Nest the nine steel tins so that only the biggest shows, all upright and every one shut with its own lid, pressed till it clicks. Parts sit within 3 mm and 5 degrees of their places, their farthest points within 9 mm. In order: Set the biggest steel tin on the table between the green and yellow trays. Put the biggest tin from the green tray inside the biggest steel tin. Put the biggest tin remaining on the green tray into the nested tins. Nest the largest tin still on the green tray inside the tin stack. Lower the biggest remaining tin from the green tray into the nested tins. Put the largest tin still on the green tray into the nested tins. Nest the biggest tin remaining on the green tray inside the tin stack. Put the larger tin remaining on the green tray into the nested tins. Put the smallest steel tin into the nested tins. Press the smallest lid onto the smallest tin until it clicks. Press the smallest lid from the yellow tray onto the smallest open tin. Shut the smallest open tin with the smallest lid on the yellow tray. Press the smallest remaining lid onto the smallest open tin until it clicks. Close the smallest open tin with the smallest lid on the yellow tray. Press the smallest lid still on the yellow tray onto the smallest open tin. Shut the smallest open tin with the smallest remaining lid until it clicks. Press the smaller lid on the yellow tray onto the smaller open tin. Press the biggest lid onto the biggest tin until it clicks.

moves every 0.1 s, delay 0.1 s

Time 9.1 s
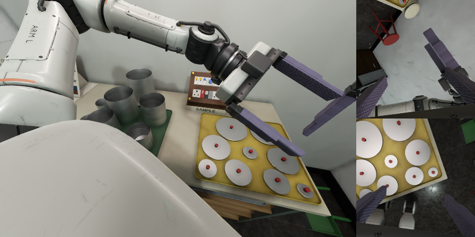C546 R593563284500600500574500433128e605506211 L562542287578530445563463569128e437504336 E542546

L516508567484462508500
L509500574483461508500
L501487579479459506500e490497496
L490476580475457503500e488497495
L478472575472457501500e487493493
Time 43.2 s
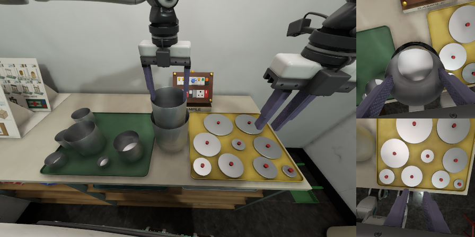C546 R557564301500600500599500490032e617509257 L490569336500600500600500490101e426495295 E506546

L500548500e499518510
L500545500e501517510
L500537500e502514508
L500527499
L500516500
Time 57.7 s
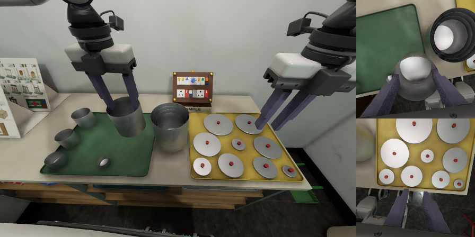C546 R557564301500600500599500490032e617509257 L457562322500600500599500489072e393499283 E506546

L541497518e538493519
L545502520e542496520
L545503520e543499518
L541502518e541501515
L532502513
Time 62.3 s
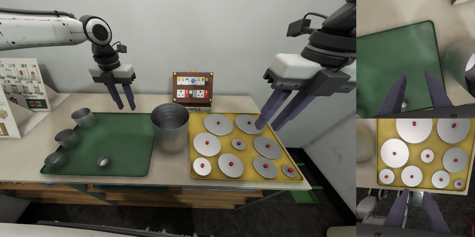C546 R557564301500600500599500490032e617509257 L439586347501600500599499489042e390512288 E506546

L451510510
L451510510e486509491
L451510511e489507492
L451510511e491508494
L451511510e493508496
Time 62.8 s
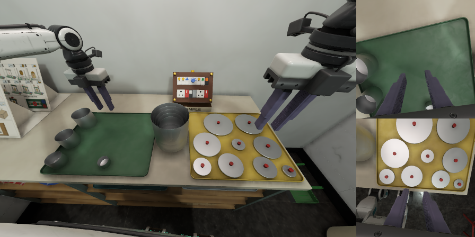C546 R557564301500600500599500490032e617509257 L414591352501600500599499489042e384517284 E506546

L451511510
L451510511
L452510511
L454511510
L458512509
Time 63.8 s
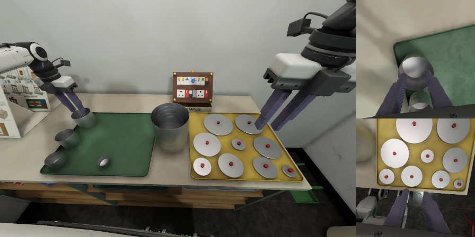C546 R557564301500600500599500490032e617509257 L373603361501600500599499489042e384529288 E506546

hold
L500505500
L500511500
L500514500
L500514500500500500517e501503501
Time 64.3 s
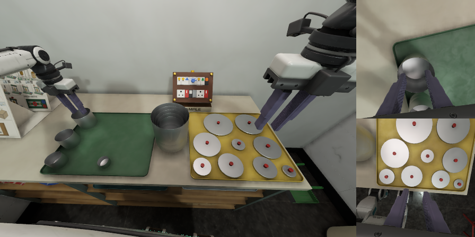C546 R557564301500600500599500490032e617509257 L373607361500600500599500489042e384530288 E506546

L500510500
L500505501
hold
hold
hold
hold
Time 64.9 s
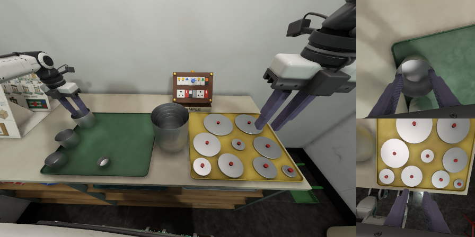C546 R557564301500600500599500490032e617509257 L372610362500600500599500489057e385531288 E506546

L500491500
L500479500
L501464500
L502455499
L505455498
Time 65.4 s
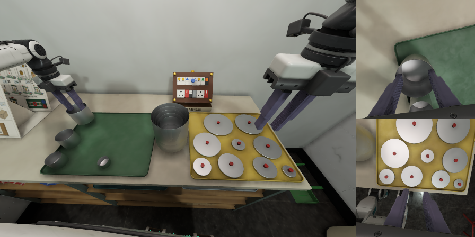C546 R557564301500600500599500490032e617509257 L373596361500600500599500489057e385526287 E506546

L511461498e502480494
L524472496e499481491
L536481493500500500500
L544486490
L549487489
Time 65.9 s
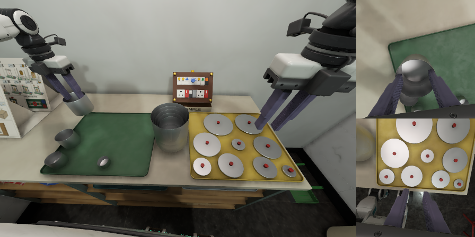C546 R557564301500600500599500490032e617509257 L385582359500600500599500490057e384518284 E506546

L551488489e502488497
L551488489
L551488489
L551488489
L551488490e513487506
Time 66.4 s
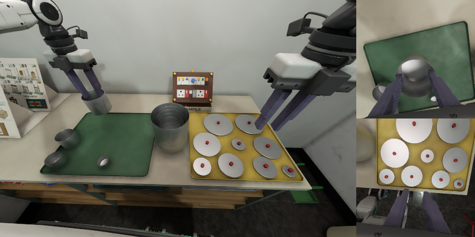C546 R557564301500600500599500490032e617509257 L413575352500600500599500490057e384512282 E506546

L551488490
L551488489
L550488489
L550488489e523486510
L551488489e526485510
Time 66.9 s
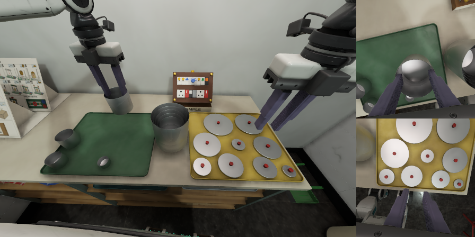C546 R557564301500600500599500490032e617509257 L441569346500600500599500490057e393506287 E506546

L552490489e528488510
L552493489e529491511
L551497489e531492511
L551500489e533493511
L550501490e534495510
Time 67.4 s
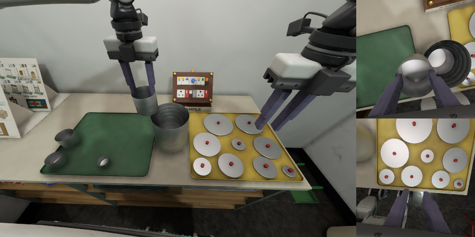C546 R557564301500600500599500490032e617509257 L472565339500600500599500490057e413499294 E506546

L547501490e533496508
L536501492
L524500495
L511499498
hold
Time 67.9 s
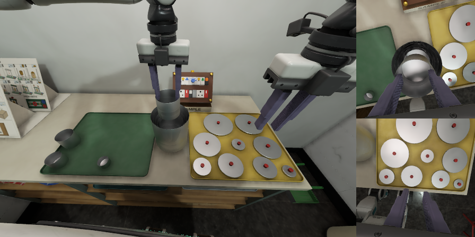C546 R557564301500600500599500490032e617509257 L489565336500600500599500490057e425498296 E506546

hold
L500500500
hold
L500505500
L500514500
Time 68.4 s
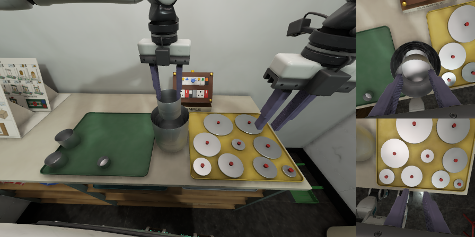C546 R557564301500600500599500490032e617509257 L490565336500600500599500490057e425498296 E506546

L500526500
L500537500
L499543501e500513507
L500546501
L501546499
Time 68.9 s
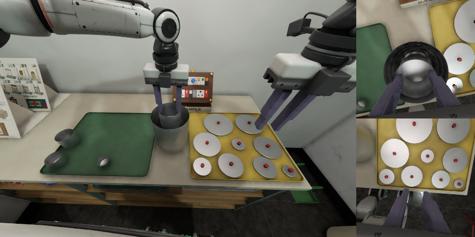C546 R557564301500600500599500490032e617509257 L490586336500600500599500490057e425505300 E506546

L500546499
L499540500
L500531500e504512505
L500521500
L500511500
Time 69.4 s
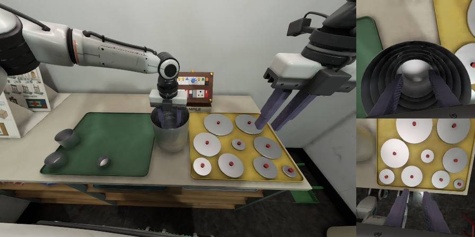C546 R557564301500600500599500490032e617509257 L490606336500600500599500490057e426514304 E506546

L500506500500500500490
L500503500500499500490
L500504500500500500490
hold
L500503500500500500490
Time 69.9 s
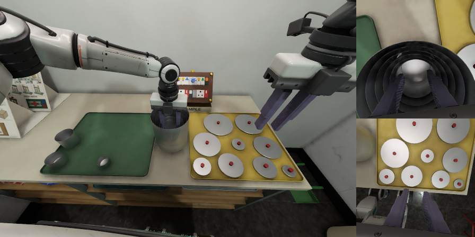C546 R557564301500600500599500490032e617509257 L489608336500600500599500490047e426514304 E506546

L500499500500500500480
hold
hold
hold
L499490500
L497479500
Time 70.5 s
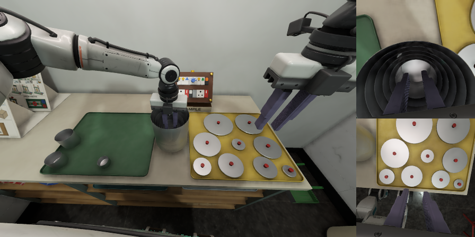C546 R557563301500600500599500490032e617509257 L489607336500600500599500490027e426514304 E506546

L491467499
L484458499e483479489
L481454499e481477486
L479458499e481481486
L475470499
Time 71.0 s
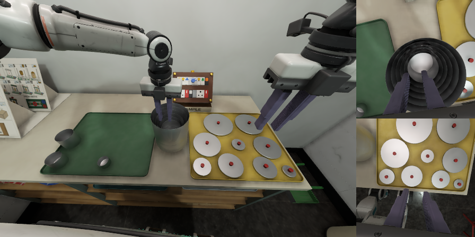C546 R557564301500600500599500490032e617509257 L483589336500600500599500490027e419506300 E506546

L470483499
L461496498
L452505498
L449509498e461507482
L449511497e463508480
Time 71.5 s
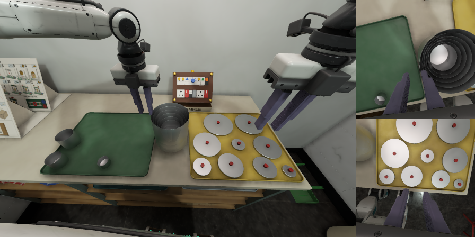C546 R557564301500600500599500490032e617509257 L461582335500600500599500490027e398505290 E506546

L449512497e465511479
L448513498e467513478
L448513498e469514477
L449513497e471517477
L449513497e472525478
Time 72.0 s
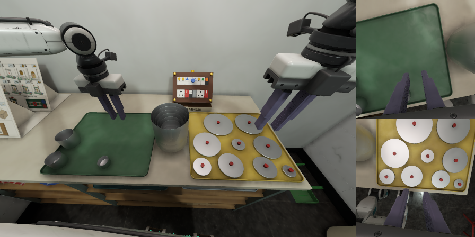C546 R557564301500600500599500490032e617509257 L433589333500600500599500490027e380513278 E506546

L449513498e475523477
L448513498
L449512498
L449513497
L449513497
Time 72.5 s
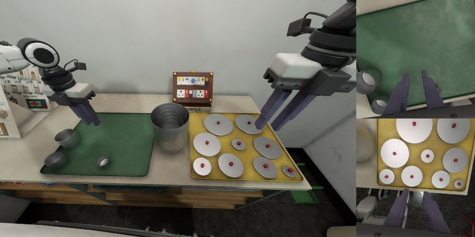C546 R557564301500600500599500490032e617509257 L404596332500600500599500490027e368525265 E506546

L448512498
L449512498
L451513498
L455514498
L467514499
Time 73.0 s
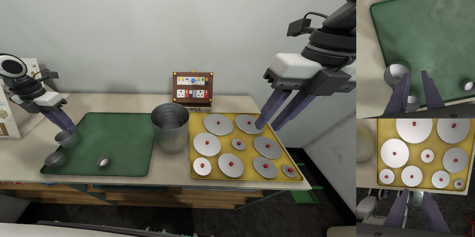C546 R557564301500600500599500490032e617509257 L376603331500600500599500490027e364531257 E506546

L481513499
L492508500
hold
hold
hold
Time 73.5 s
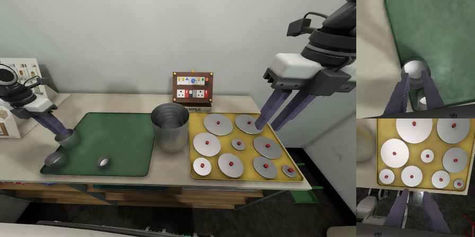C546 R557564301500600500599500490032e617509257 L369607331500600500599500490027e363532256 E506546

hold
L500505499
L500510499
L500514499
L500515500500500500517
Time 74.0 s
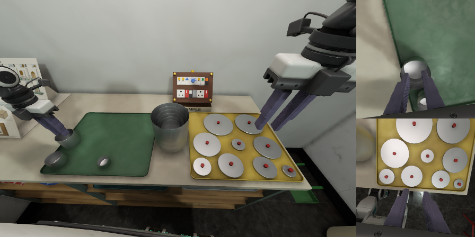C546 R557564301500600500599500490032e617509257 L369610330500600500599500490027e363533256 E506546

L500511500
L500505501
hold
hold
hold
hold
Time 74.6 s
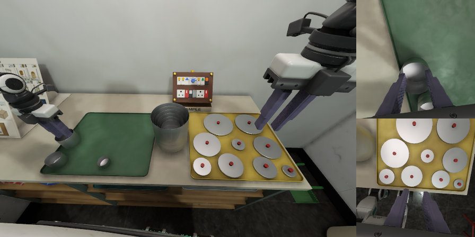C546 R557564301500600500599500490032e617509257 L369614331500600500599500490043e364533257 E506546

hold
L500491500
L500480500
L502468500
L505461500
L513464500
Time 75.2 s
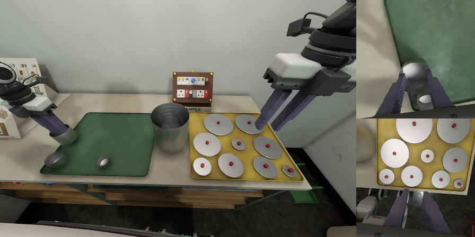C546 R557564301500600500599500490032e617509257 L369604331500600500599500490043e363533256 E506546

L522473501
L535480502
L545483503
L549484502
L550485502e509487517
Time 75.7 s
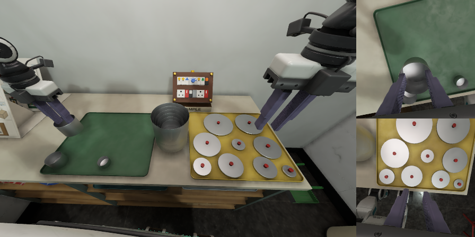C546 R557564301500600500599500490032e617509257 L387590331499600500599501490043e365529259 E506546

L550486503e511483518
L550485503e513483520
L549485502e515485521
L549485502500500499500e517485522
L550484503e519484522
